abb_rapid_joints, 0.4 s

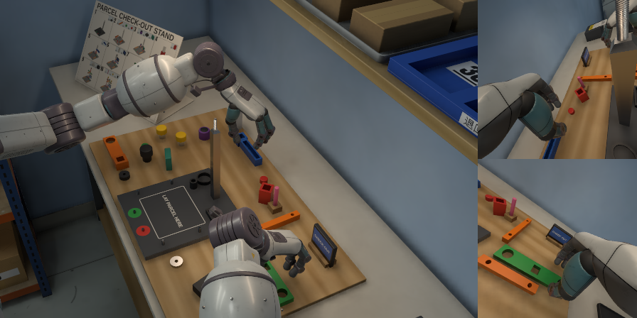R joints 76 38 -65 114 29 -85 64, 708 -74 67, 3 -1 -100, 100 1 3, 48, tips 22 24 153, 30 92 155, 6 94 154. L joints 68 40 -24 86 68 -80 -26, 823 309 146, 3 -3 -100, -70 71 -4, 40, tips 22 -27 153, 30 -86 155, 6 -88 154. Torso joints 481. Base. Camera 268 -699 1057, 35 67 -65, 90 -44 3
T_ROB_R: MoveAbsJ [76.0,38.3,-64.7,114.4,28.7,-85.3,64.1], vmax, fine, tool0;
T_ROB_R: g_MoveTo 48.0;
T_ROB_R: Set_thumb [21.6,24.4,153.2];
T_ROB_R: Set_index [29.7,91.9,154.6];
T_ROB_R: Set_middle [6.0,93.6,154.1];
T_ROB_L: MoveAbsJ [68.3,39.6,-24.0,85.8,68.1,-80.2,-25.6], vmax, fine, tool0;
T_ROB_L: g_MoveTo 39.6;
T_ROB_L: Set_thumb [21.6,-27.0,153.2];
T_ROB_L: Set_index [29.6,-86.0,154.5];
T_ROB_L: Set_middle [6.0,-88.0,154.1];
Set_torso [481.1];
Set_base [0.0,0.0,0.0];

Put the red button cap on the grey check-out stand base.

T_ROB_R: MoveAbsJ [76.4,38.6,-65.3,114.5,28.8,-84.9,64.6], vmax, fine, tool0;
T_ROB_R: g_MoveTo 52.6;
T_ROB_R: Set_thumb [21.5,21.3,153.5];
T_ROB_R: Set_index [29.7,94.4,154.8];
T_ROB_R: Set_middle [5.9,94.3,154.5];
T_ROB_L: MoveAbsJ [70.2,33.2,-27.3,73.8,71.7,-78.1,-43.1], vmax, fine, tool0;
T_ROB_L: g_MoveTo 38.9;
T_ROB_L: Set_thumb [21.6,-28.5,153.4];
T_ROB_L: Set_index [29.7,-87.3,154.9];
T_ROB_L: Set_middle [6.0,-88.2,154.4];
Set_base [-0.1,0.2,0.0];
